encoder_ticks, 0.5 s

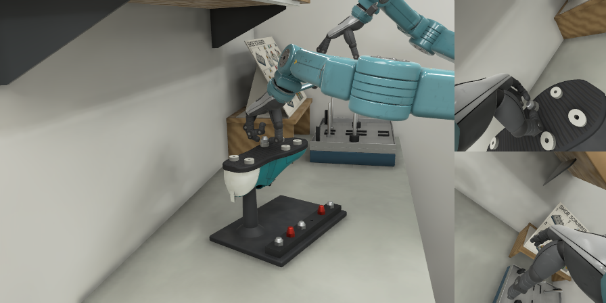R joints 118 41 -71 99 78 -98 55, 532 -195 353, 0 0 -100, 100 0 0, 96, tips 15 -12 123, 21 106 124, 4 106 125. L joints 112 45 -96 94 75 -65 43, 606 213 194, -1 1 -100, -98 18 1, 16, tips 17 -25 106, 17 -68 108, 7 -44 68. Torso joints 273. Base. Camera 196 1125 470, 47 -84 -28, -88 -48 -5
3393,2519,1234,3175,2935,928,2669,96,15,-12,123,21,106,124,4,106,125,3321,2565,960,3122,2901,1307,2542,16,17,-25,106,17,-68,108,7,-44,68,273,0,0,2048

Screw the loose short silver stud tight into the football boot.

3392,2519,1234,3175,2934,929,2670,96,15,-12,123,21,106,124,4,106,125,3343,2357,914,3002,2826,910,3247,8,18,-30,106,18,-63,108,7,-43,75,273,0,0,2048
